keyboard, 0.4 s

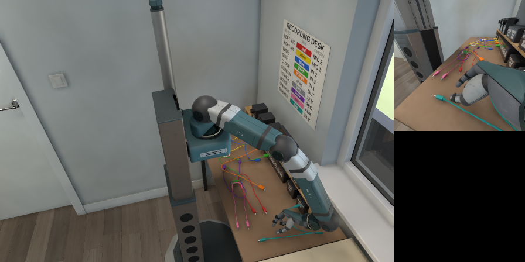R 249 1155 777, -68 72 -15, -21 0 98, 11, tips 15 29 125, 15 65 126, 6 43 74. Base. Camera 1219, -5 60 80, 100 9 0

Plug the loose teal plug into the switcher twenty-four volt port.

> f5 x1
